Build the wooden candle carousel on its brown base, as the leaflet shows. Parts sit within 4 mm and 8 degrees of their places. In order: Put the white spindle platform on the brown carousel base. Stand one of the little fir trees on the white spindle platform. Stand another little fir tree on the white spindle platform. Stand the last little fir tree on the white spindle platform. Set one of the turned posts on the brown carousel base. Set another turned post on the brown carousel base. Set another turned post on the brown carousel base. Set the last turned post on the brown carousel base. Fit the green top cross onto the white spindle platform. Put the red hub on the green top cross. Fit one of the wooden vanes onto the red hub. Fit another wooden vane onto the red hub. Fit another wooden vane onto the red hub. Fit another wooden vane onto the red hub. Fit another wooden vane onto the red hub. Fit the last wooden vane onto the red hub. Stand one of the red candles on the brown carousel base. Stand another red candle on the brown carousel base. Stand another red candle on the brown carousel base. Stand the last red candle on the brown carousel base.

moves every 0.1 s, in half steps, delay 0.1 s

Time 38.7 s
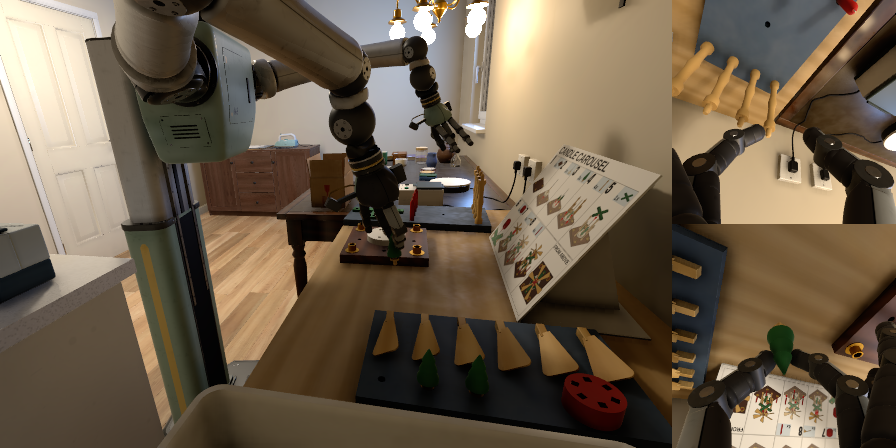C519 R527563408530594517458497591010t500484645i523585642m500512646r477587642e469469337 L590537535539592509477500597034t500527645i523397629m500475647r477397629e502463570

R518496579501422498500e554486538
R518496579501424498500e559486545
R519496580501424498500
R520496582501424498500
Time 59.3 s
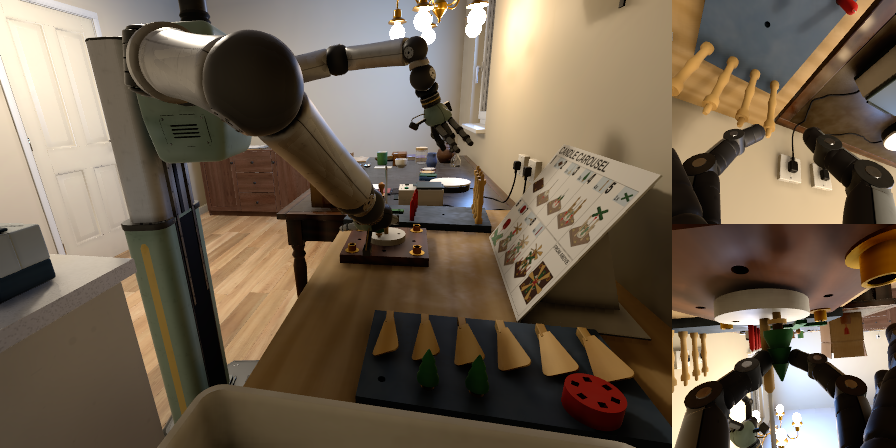C519 R523574464519544588402499521012t500481645i523591638m500511647r477591638e479497344 L589537535539592509477500597034t500527645i523397629m500475647r477397629e502462570

hold
R498502499
R498508499
R497506501
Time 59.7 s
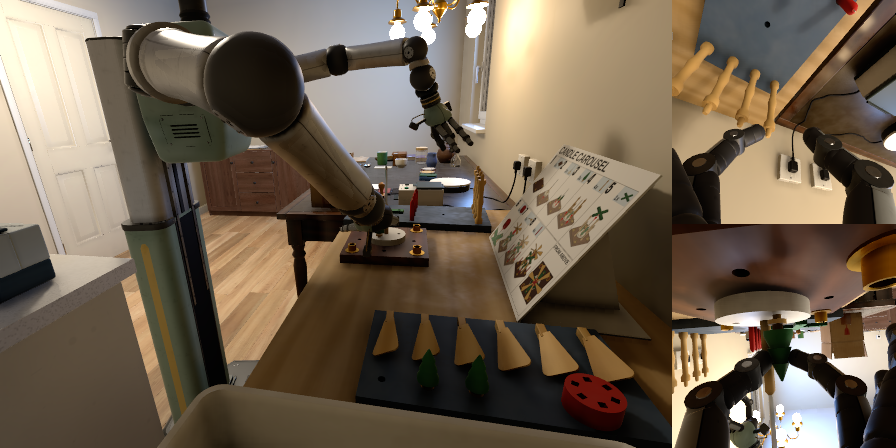C519 R523575464519544588402499521012t500481645i523591638m500511647r477591638e480497345 L589537535539592509477500597034t500527645i523397629m500475647r477397629e502462570

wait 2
R497500501t500502499m500497499
Rt500499500m500499500
Rm500501500
Rt500499500
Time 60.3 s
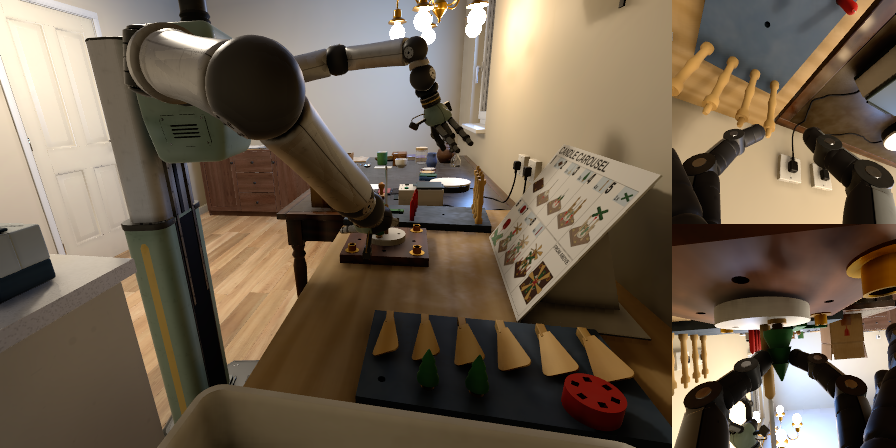C519 R523576464519544588402499521014t500480645i523591638m500511647r477591638e480498345 L589537535539592509477500597034t500527645i523397629m500475647r477397629e502462570

Rt500499500m500501500
Rt500498500m500502500
R497494498t500495500i500501500m500505500r500501500
R497484493t500494500i500506496m500510500r500506496
R495462485t500496500i500508494r500508494
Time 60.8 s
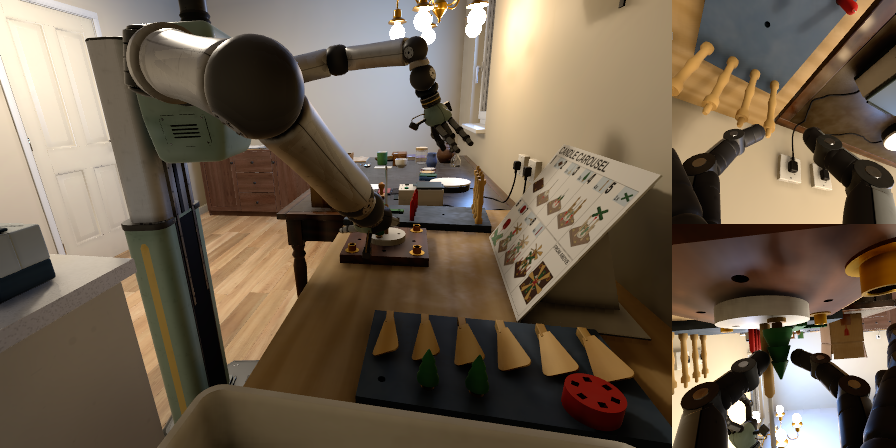C519 R523574463519544588402499521023t500476646i523593637m500516647r477593637e479497344 L590537535539592509477500597034t500527645i523397629m500475647r477397629e502462570

R494444475500502500500t500499500i500508494r500505495
R493448465495508501500t500501500i500506495r500507494e470460472
R495460455488516504500r500507494
R498476433479532508500i500502498
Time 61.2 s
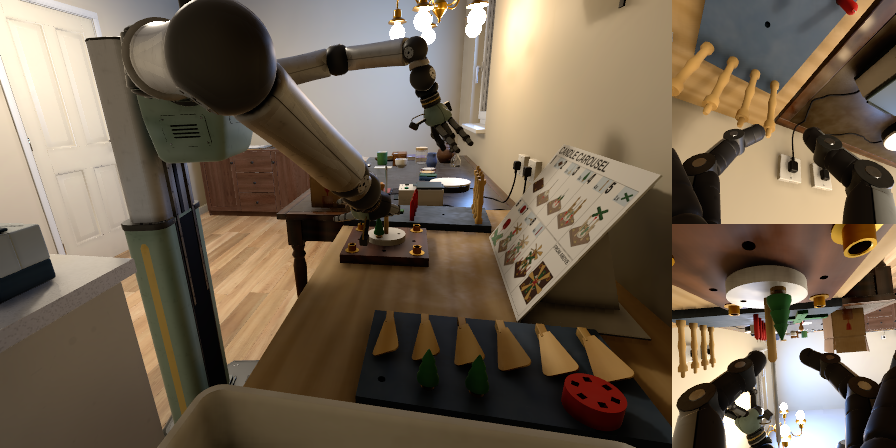C519 R522564455524548584404498528030t500475646i523601631m500522647r477599632e471489337 L589537535539592509477500597034t500527645i523397629m500475647r477397629e502463570

R502488412471544513500r500503497
R501492402469550516500r500501499
R503494399471552520500i500503497
R504496397475552522500i500503497e464472485
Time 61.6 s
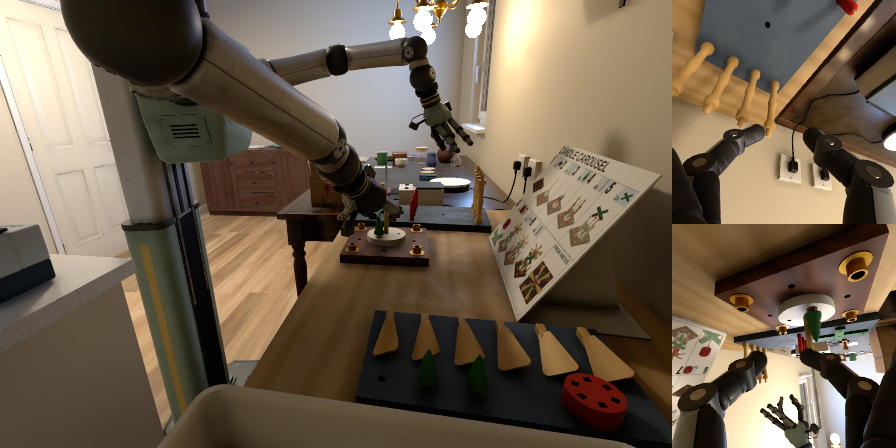C519 R523563434543568559420498561029t500475646i523601631m500522647r477602629e457483330 L589537535539592509477500597034t500527645i523397629m500475647r477397629e502463570

R505496395477550523500
R508496395479552527500
R508498395482556526500
R506500394486556527500
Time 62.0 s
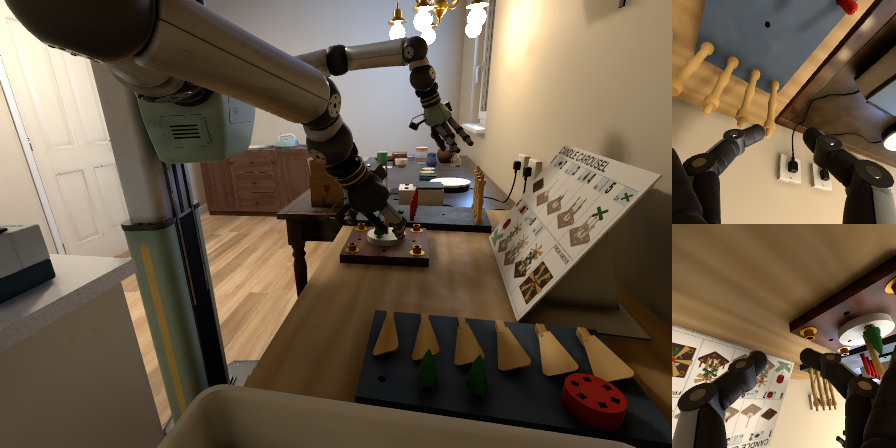C519 R525563410547583529450498587029t500475646i523601631m500522647r477603629e451479328 L590537535539592509477500597034t500527645i523397629m500475647r477397629e502463570

R505500391490558524500
R507502392493560524500e505482503
R507504396495560523500e511482505
R511504401498560522500e521486508
